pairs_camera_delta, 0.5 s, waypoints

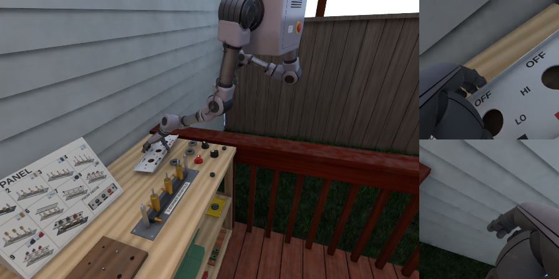R 142 -395 1503, 5 87 49, -81 -25 53, 96, tips 15 -12 123, 26 105 124, 5 106 125, -16 106 122, -40 102 103. L -295 64 1252, 4 87 49, 97 7 -21, 96, tips 18 14 121, 26 -106 122, 5 -106 122, -17 -118 115, -42 -113 95. Base. Camera 686, -4 -87 -49

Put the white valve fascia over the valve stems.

R: position x=+0 y=+0 z=+0 thumb thumb_x=+0 thumb_y=+0 thumb_z=+0 | L: position x=+0 y=-5 z=-3 rotation rx=+0.0 ry=+0.1 rz=-0.3 grip=-6 thumb thumb_x=+1 thumb_y=-32 thumb_z=+5 index index_x=-2 index_y=+17 index_z=+3 middle middle_x=+0 middle_y=+15 middle_z=+1 ring ring_x=+0 ring_y=+0 ring_z=+0 little little_x=+0 little_y=+0 little_z=+0
